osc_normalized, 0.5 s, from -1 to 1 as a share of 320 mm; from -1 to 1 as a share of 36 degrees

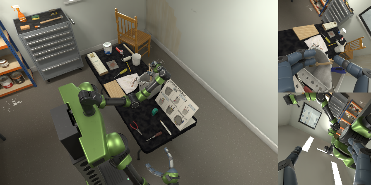R 255 -387 542, -6 100 5, -83 -2 -55, 122, tips 0 -70 145, 12 69 147, -12 69 146. L 680 363 410, -25 76 -61, 61 61 51, 41, tips 0 30 130, 12 -28 131, -12 -28 131. Base. Camera -18 -667 1565, 32 56 -77, 86 -50 -1

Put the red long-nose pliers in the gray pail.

[0.000, 0.000, 0.000, 0.000, 0.000, 0.000, -0.93, 0.000, 0.000, 0.000, 0.000, 0.000, 0.000, 0.000, 0.000, 0.000, -0.291, -0.041, -0.202, 0.020, -0.042, 0.247, 0.35, 0.000, 0.000, 0.000, 0.000, 0.000, 0.000, 0.000, 0.000, 0.000, 0.000, 0.000, 0.000]
